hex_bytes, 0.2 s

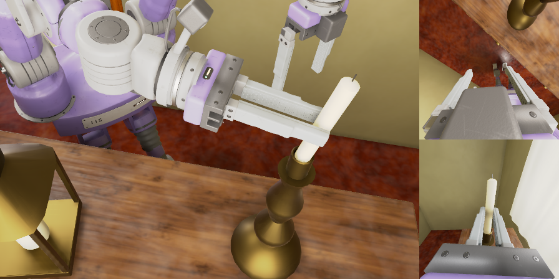R 124 303 249, 94 13 -31, -31 0 -95, 17. L 162 428 464, 0 100 0, -83 0 -56, 80. Camera 654, 2 80 60, 100 -3 0

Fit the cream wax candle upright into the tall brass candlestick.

7EF7FD7F77F98317FDFFF800800800800800800000
